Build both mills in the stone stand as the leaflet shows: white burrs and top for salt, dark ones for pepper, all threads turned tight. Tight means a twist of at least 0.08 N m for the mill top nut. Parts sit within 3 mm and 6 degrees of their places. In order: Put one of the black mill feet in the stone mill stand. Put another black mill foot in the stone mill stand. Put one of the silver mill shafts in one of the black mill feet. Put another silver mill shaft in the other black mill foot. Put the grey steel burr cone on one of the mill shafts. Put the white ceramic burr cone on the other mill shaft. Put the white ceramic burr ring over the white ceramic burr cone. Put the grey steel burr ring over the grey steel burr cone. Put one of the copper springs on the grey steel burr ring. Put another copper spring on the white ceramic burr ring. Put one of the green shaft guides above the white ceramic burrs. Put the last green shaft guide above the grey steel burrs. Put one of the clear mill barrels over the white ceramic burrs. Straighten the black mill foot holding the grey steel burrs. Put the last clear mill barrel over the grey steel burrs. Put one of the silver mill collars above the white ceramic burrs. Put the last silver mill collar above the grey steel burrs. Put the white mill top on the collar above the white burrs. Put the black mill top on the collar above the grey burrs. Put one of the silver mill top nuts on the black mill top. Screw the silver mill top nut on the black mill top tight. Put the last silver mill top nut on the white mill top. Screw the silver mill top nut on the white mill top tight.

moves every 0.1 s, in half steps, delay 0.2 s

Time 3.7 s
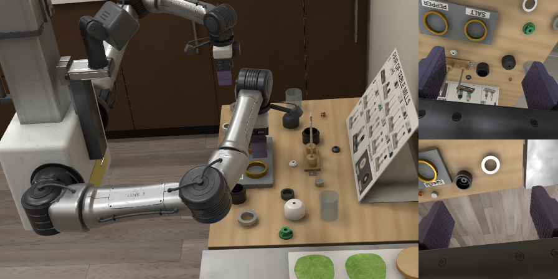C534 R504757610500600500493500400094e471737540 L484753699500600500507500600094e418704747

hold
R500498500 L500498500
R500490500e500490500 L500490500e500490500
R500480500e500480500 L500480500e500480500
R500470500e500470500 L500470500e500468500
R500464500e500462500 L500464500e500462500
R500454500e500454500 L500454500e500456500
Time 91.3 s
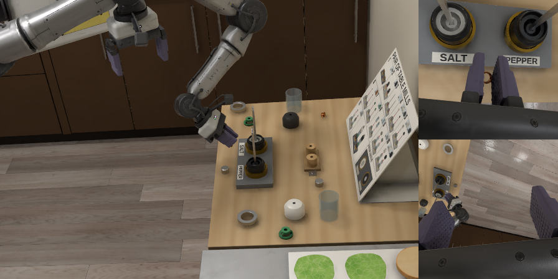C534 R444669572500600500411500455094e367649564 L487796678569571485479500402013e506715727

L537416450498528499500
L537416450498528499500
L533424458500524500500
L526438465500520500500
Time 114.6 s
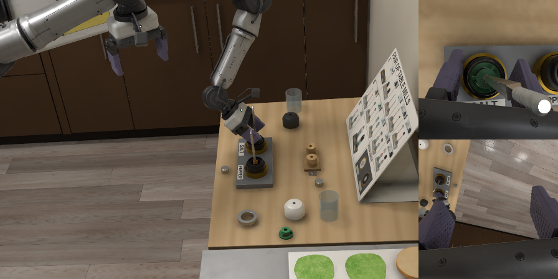C534 R444669572500600500411500455094e367649564 L505804690568571483476500403057e509707734

L443446491500502500500
L437444464500506500500
L440458431500506500500
L453476406498506499500
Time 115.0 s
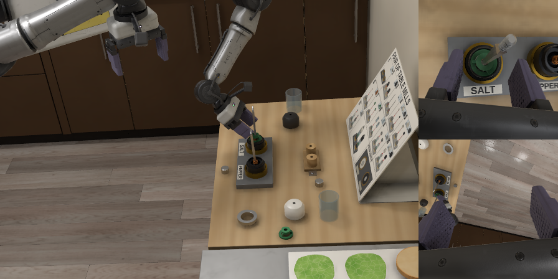C534 R444669572500600500411500455094e367649564 L497795689568571482475500403057e509706735

L467490390498508499500e487548444
L477496388500508500500
L485500387500508500500
L490502387500506500500
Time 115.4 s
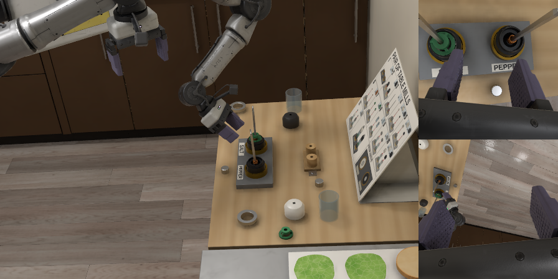C534 R444669572500600500411500455094e367649564 L488791670567571478470500405057e507715725

L499502386500506500500
L508500386500508500500
L520500389500508500500
L527502392500508500500
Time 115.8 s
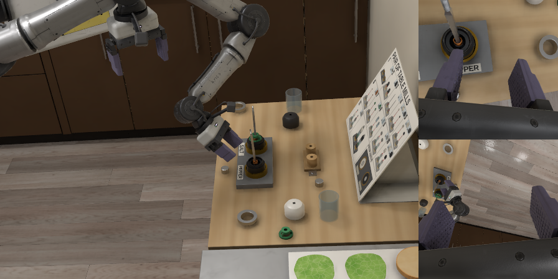C534 R444669572500600500411500455094e367649564 L487791647566571476466500406057e503722712

L535502393498508499500
L542502396498508499500
L549508401499508502500e498496434
L552516405499506502500
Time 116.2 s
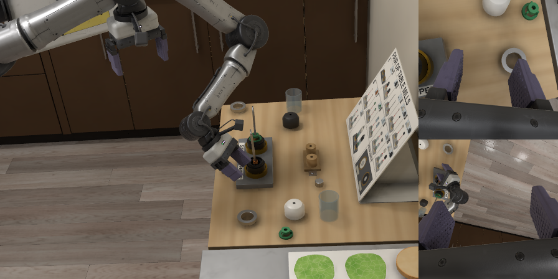C534 R444669572500600500411500455094e367649564 L493792624565570472460500408057e502724699

L558526410500506500500
L559538419500508500500
L565550430500508500500
L565558439500508500500
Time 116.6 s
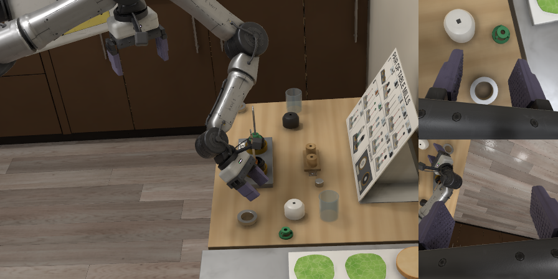C534 R444669572500600500411500455094e367649564 L505796605564571469456500410057e500724685

L557558455
L545550471499504502500
L525532487
L510514498
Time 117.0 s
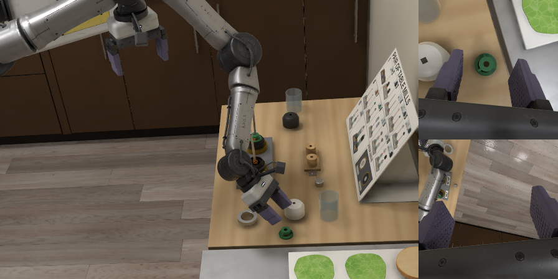C534 R444669572500600500411500455094e367649564 L517807593562571467452500412057e493726674

hold
hold
hold
hold
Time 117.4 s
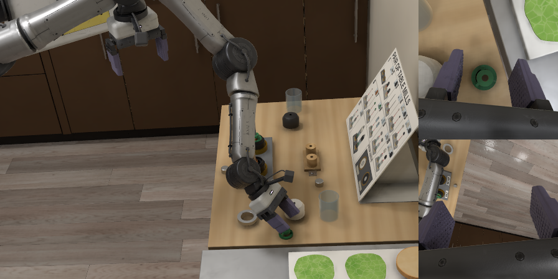C534 R444669572500600500411500455094e367649564 L520810592562571466452500412057e492726673

hold
hold
L500502500
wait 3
L498518499
L496536498
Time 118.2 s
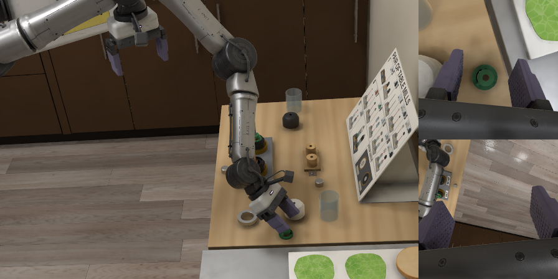C534 R444669572500600500411500455094e367649564 L520810592562571466452500412057e492727673

L494544498
L497536497
L501522498
L500508500501500498500
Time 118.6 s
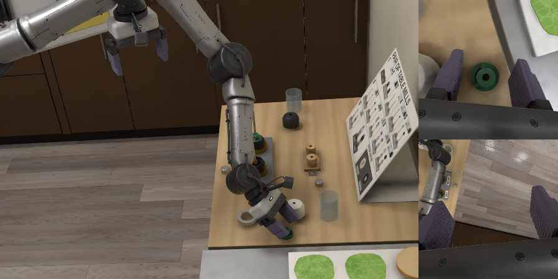C534 R444669572500600500411500455094e367649564 L519817592561571466452500412057e486729668

hold
hold
L500500500500500500471
hold
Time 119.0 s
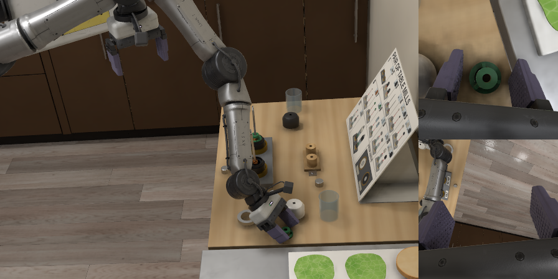C534 R444669572500600500411500455094e367649564 L519819592562571466452500412057e484730667

hold
hold
hold
hold
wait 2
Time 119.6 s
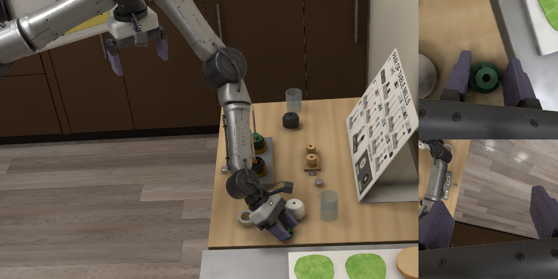C534 R444669572500600500411500455094e367649564 L519818592562571466452500412038e484730667

L499496502
L496472505
L490446513
L471434538
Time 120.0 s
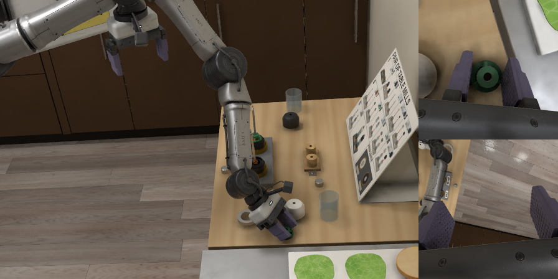C534 R444669572500600500411500455094e367649564 L518817592562571466452500412037e487729669

L450436561
L436442577
L436442579e542480575
L439442581e538478569
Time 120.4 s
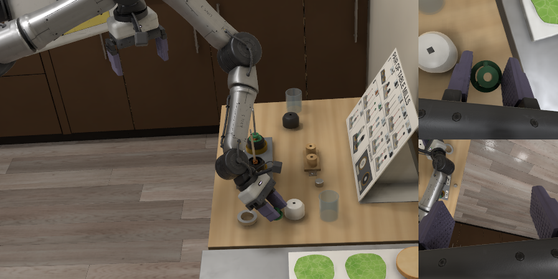C534 R444669572500600500411500455094e367649564 L510803603562571466451500413037e498726685

L444442585
L453442589
L462440593
L472440595
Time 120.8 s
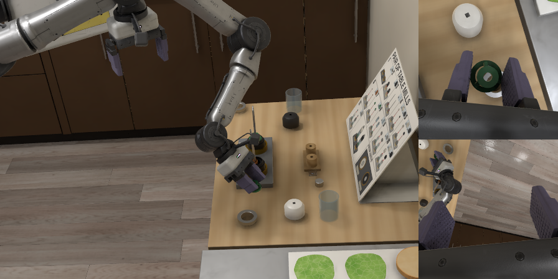C534 R444669572500600500411500455094e367649564 L498791620562571466451500413037e505721699

L480440598
L490442600
L498442601
L504444602
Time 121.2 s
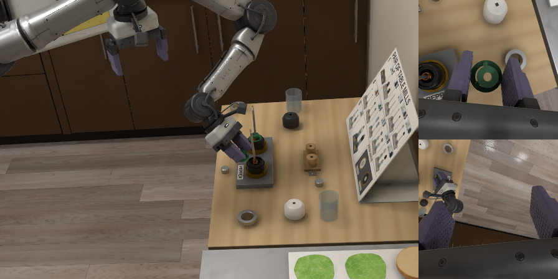C534 R444669572500600500411500455094e367649564 L493779640562571466451500413037e511712714

L507448601
L507474586
L505498565
L500508535
